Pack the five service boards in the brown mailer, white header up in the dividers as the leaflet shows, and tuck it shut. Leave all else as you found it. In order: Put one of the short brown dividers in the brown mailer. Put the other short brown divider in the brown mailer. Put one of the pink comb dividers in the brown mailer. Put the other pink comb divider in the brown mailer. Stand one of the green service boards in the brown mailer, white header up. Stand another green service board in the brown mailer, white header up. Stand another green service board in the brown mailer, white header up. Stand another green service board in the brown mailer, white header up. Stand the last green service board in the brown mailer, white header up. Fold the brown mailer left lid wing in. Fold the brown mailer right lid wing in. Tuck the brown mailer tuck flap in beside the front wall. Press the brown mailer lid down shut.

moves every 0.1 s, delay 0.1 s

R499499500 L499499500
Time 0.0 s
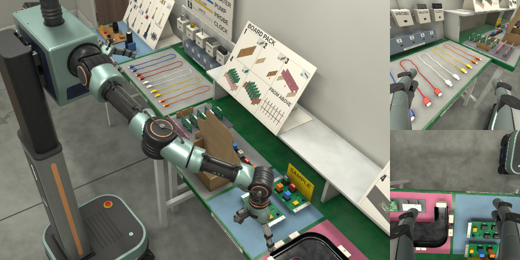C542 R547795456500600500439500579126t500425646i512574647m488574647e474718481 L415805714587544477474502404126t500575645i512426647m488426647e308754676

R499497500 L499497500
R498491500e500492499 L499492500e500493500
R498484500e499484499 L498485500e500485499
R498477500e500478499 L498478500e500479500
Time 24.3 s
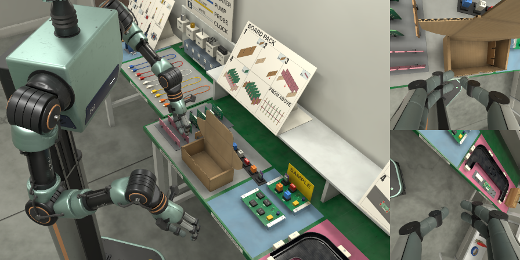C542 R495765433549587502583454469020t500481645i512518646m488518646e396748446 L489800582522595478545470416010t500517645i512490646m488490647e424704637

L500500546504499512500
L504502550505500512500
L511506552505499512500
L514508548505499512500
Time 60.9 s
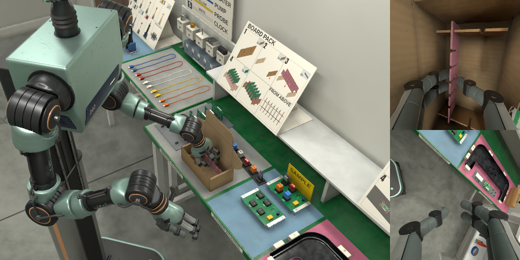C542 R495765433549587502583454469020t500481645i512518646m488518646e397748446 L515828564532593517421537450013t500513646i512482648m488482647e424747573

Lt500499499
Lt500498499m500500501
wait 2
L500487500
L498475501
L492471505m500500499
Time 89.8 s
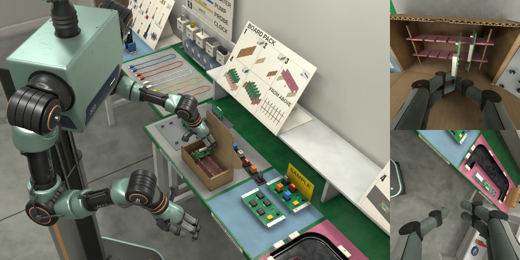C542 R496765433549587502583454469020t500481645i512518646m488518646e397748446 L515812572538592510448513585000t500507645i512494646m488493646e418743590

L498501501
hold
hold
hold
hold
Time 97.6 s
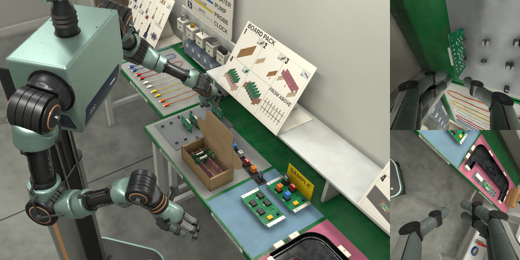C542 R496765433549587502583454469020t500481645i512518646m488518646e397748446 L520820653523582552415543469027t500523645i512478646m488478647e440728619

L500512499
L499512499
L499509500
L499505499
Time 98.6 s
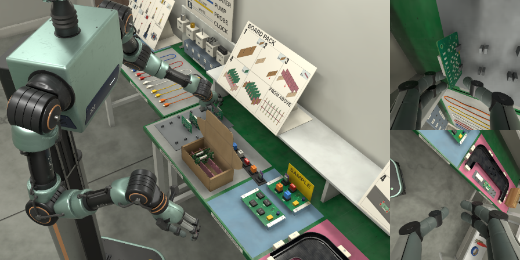C542 R496765433549587502583454469020t500481645i512518646m488518646e397748446 L521826653523582552415543469027t500523646i512478646m488478647e443732614

Lt500489497i500504501m500504501
Lt500488496i500505500m500505500
Lt500490497i500505500m500506499
Lt500491497i500506499m500506499
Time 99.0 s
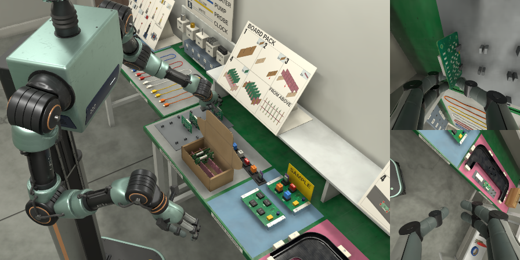C542 R496765433549587502583454469020t500481645i512518646m488518646e397748446 L521826653523582552415543469009t500509643i512484647m488484648e443732614

Lt500491497i500506499m500505499
Lt500492497
Lt500492498i500504500m500504500
Li500506499m500506499
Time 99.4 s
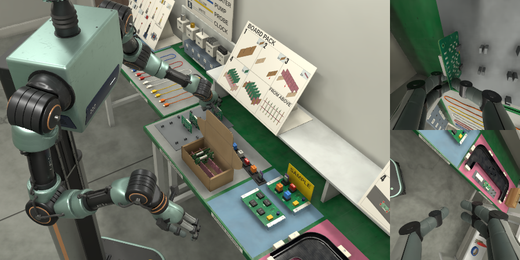C542 R496765433549587502583454469020t500481645i512518646m488518646e397748446 L521826653523582552415543469000t500502641i512487647m488488647e443732614

Lt500493499
L499499500t500492498i500508498m500508498
L499498500t500491496i500509496m500509496
L499491500t500490494i500509497
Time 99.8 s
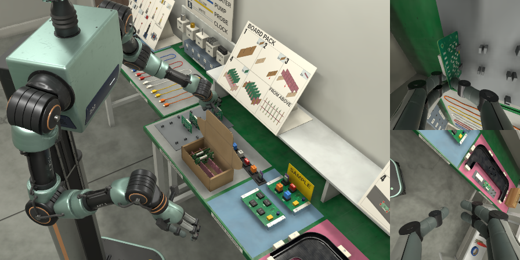C542 R495765433549587502583454469020t500481645i512518646m488518646e397748446 L520826653523582552415543469000t500501642i512487648m488488648e443732614

L499483499
L493476494500503499500
L485472486500506500500
L476469478500510500500
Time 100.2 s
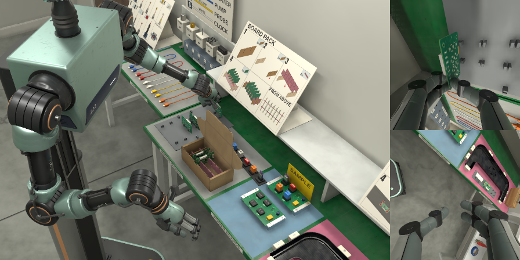C542 R496765433549587502583454469020t500481645i512518646m488518646e397748446 L519819651525582552415544472000t500500642i512487648m488487648e439728619

L471466472500513500500
L467465468500515501500
L468466467500517501500
L469468464500518501500
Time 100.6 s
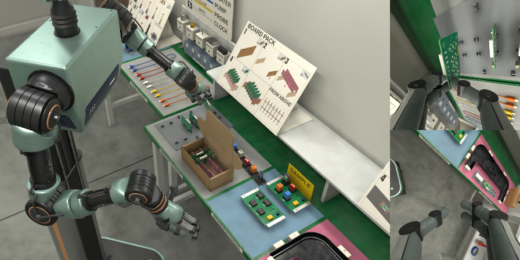C542 R495765433549587502583454469020t500481645i512518646m488518646e396748446 L509806642532582548411543486000t500500642i512487648m488487648e428712633

L472472462500518501500
L475475457500519501500
L477479452500521502500
L481484450500521502500
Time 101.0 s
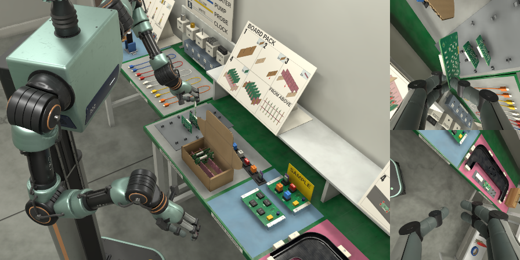C542 R496765433549587502583454469020t500481645i512518646m488518646e396748446 L496793622544582535410542515000t500500642i512487648m488487648e434689644

L484489448500521501500
L489494449500520500500
L494497449500519500500
L502501449500520501500
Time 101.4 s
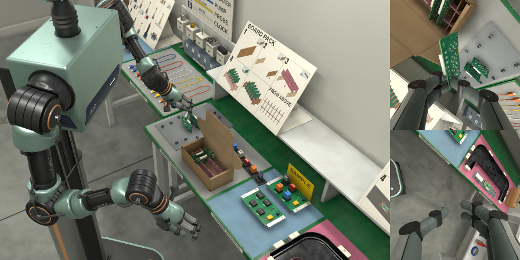C542 R496765433549587502583454469020t500481645i512518646m488518646e397748446 L490790603551583523417540538000t500500642i512487648m488487648e419696640

L510505449500521501500
L520510450500521501500
L528513455500520501500
L535516461500519501500
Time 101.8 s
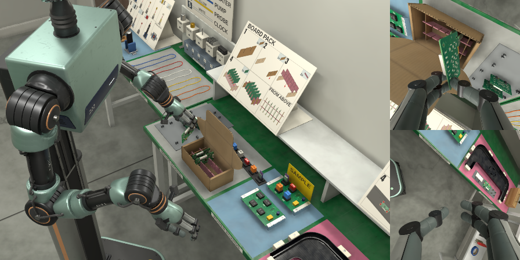C542 R495765433549587502583454469020t500481645i512518646m488518646e397748446 L496793579554584506433539563000t500500642i512487648m488487648e399718617

L540518466500519501500
L542519470500518501500
L541519473500517500500
L538523476500515500500
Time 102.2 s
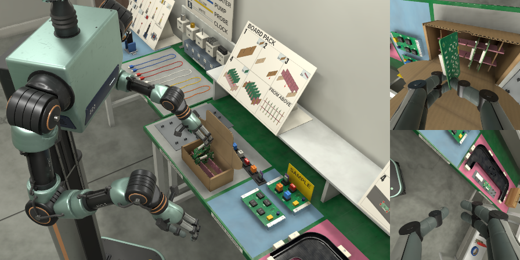C542 R495765433549587502583454469020t500481645i512518646m488518646e397748446 L513801564553584492451538578000t500500642i512487648m488487648e407735599

L531526481500512501500
L518527488500508501500
L506526495
L498518500
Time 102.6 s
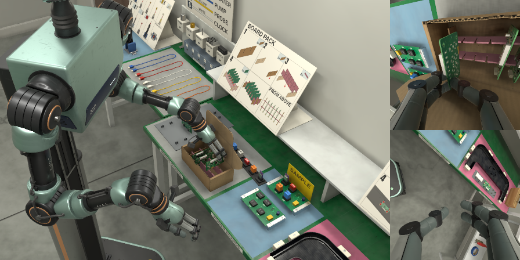C542 R496765433549587502583454469020t500481645i512518646m488518646e397748446 L524811557551585485463538585000t500500642i512487648m488487648e420744589

hold
hold
hold
hold
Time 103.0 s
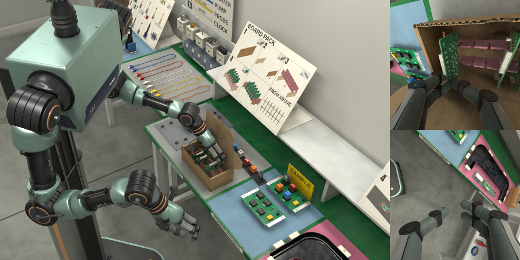C542 R495765433549587502583454469020t500481645i512518646m488518646e396748446 L524815557551585484463538585000t500500642i512487648m488487648e421744587

L500500500499500500500
L500500501498500500500
L500501501498500500500
L500501501497500501500
L500501500
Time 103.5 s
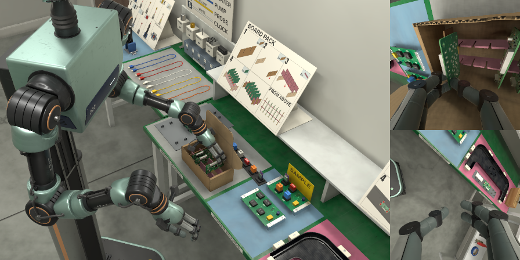C542 R495765433549587502583454469020t500481645i512518646m488518646e397748446 L524816557550585482463539584000t500500642i512487648m488487648e422744588

L499501500
L499503500
L499504500
L499504500
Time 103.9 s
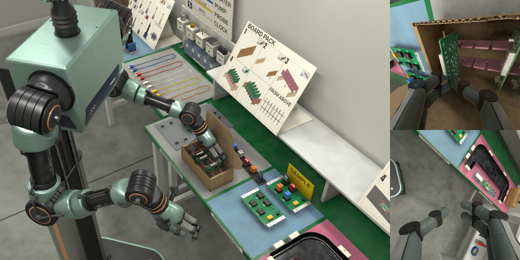C542 R495765433549587502583454469020t500481645i512518646m488518646e397748446 L525817557550585481463541583000t500500642i512487648m488487648e422744589

L498504500
L499505500
L499505500
L499504500
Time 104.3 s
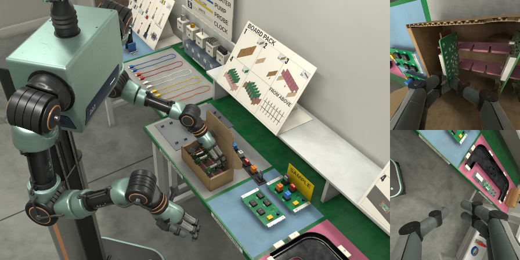C542 R495765433549587502583454469020t500481645i512518646m488518646e397748446 L525819557550585481463541584000t500500642i512487648m488487648e423744588

L499504500
L499504500
L499504501
L499505501
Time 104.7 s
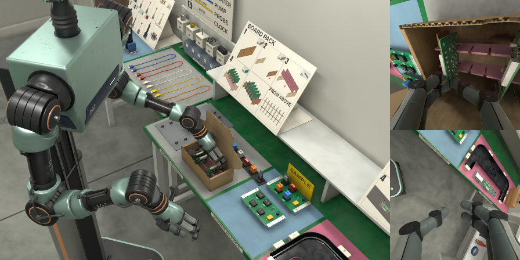C542 R495765433549587502583454469020t500481645i512518646m488518646e397748446 L525822557550585481463541583000t500500642i512487648m488487648e423745587

L499505501
hold
L498500500
hold
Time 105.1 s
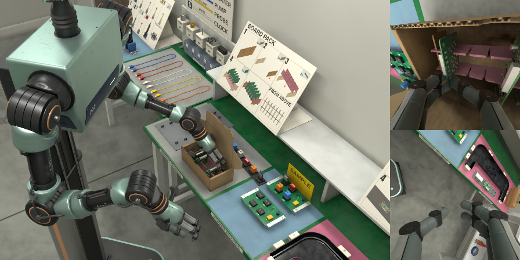C542 R495765433549587502583454469020t500481645i512518646m488518646e397748446 L525824557550585481463541583000t500500642i512487648m488487648e424745587

hold
hold
Lt500505503i500496500m500496500
Lt500511504i500495500m500495500
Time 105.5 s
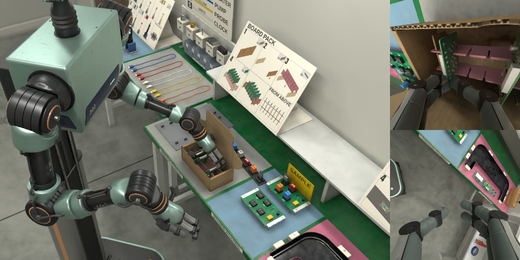C542 R495765433549587502583454469020t500481645i512518646m488518646e397748446 L524824557550585481463541583000t500500642i512487648m488487648e424745587

Lt500511504
Lt500510503i500496500m500497500
Lt500505501i500499499m500499499
Lt500502500
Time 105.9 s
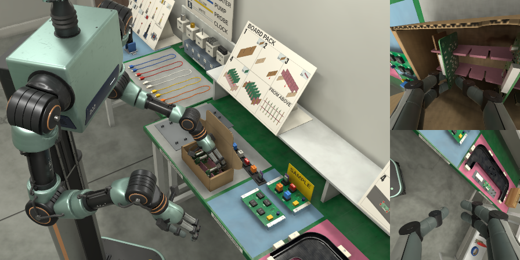C542 R495765433549587502583454469020t500481645i512518646m488518646e397748446 L524824557550585481463541583011t500511646i512482648m488483648e424745587

hold
Li500500499
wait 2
L499487500
L498475501
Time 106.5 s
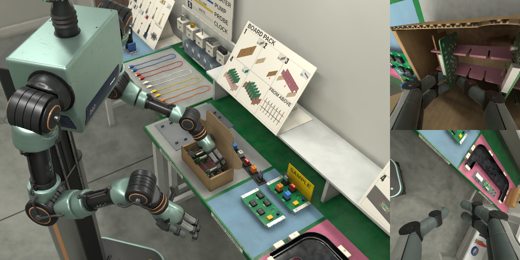C542 R495765433549587502583454469020t500481645i512518646m488518646e397748446 L524823557550585481463541583013t500512646i512483647m488482647e424745587

L490474506500496501500
L480481513501491502500
L469486520501486503500
L460490526501481504500
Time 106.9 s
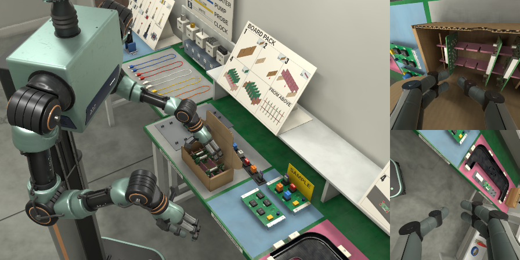C542 R496765433549587502583454469020t500481645i512518646m488518646e396748446 L519814561549586486455539580013t500512646i512482647m488482647e418742592

L456491529502476505500
L455492531502474506500
L458492534502472507500
L463493537502471507500
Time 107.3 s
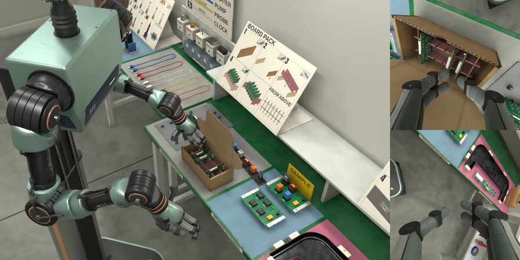C542 R495765433549587502583454469020t500481645i512518646m488518646e396748446 L500810575544590504427533560013t500512646i512482647m488482647e405735598

L471494542502470507500
L477495547502470507500
L484496551503469507500
L491497553503469508500
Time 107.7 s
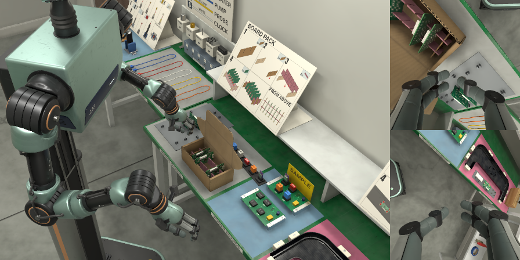C542 R495765433549587502583454469020t500481645i512518646m488518646e396748446 L488808594528593523405523523013t500512646i512482647m488482647e404727611

L498498553502470507500
L503498553502471507500
L506499554502472507500
L509501554502474506500
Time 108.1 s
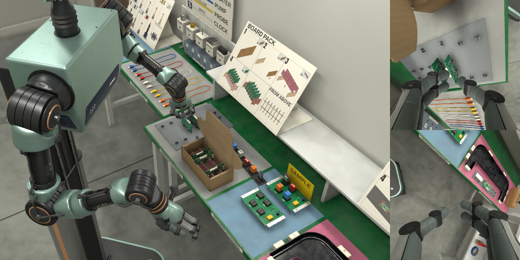C542 R495765433549587502583454469020t500481645i512518646m488518646e396748446 L487808617506594533402512481013t500512646i512482647m488482647e420716629

L514507547502477505500
L517514537502481505500
L515519522501486503500
L512520510501491502500
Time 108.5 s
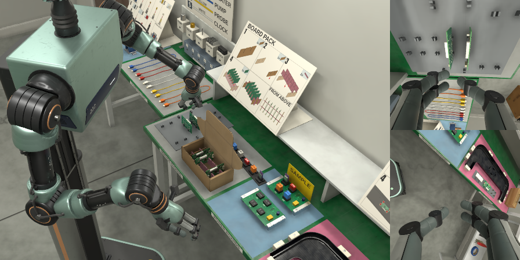C542 R495765433549587502583454469020t500481645i512518646m488518646e396748446 L493812636487593534413506451013t500512646i512482647m488482647e433716631

L506513502
hold
hold
hold
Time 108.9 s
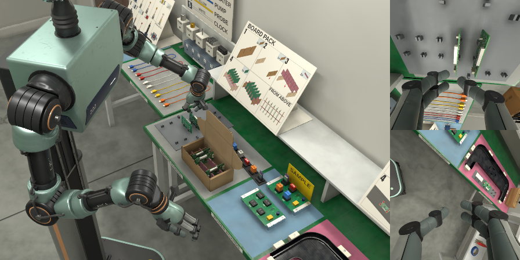C542 R496765433549587502583454469020t500481645i512518646m488518646e397748446 L496817637484593534415505447013t500512646i512482647m488482647e437723624

hold
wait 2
L499499499
hold
L499499499
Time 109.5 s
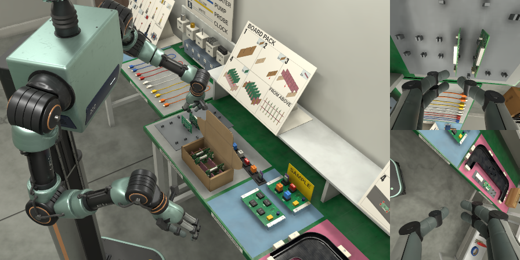C542 R496765433549587502583454469020t500481645i512518646m488518646e396748446 L496817637484593534415505447013t500512646i512482647m488482647e436723624

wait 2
L499505499500499500500t500503500i500503500m500503500
L499511499499499500500
L499514499
L499514499
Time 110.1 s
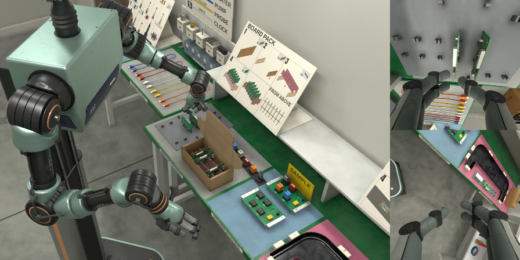C542 R495765433549587502583454469020t500481645i512518646m488518646e397748446 L496820637484593534416505446013t500514646i512484647m488484647e437725623

L499511499
L499506499
L499501500
hold
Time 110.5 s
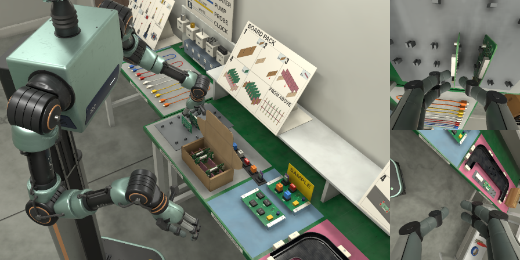C542 R496765433549587502583454469020t500481645i512518646m488518646e397748446 L496825637484593533416504446013t500515646i512485646m488485647e438729619

hold
hold
Lt500494499i500505500m500505500
hold
Lt500494500i500505500m500505500
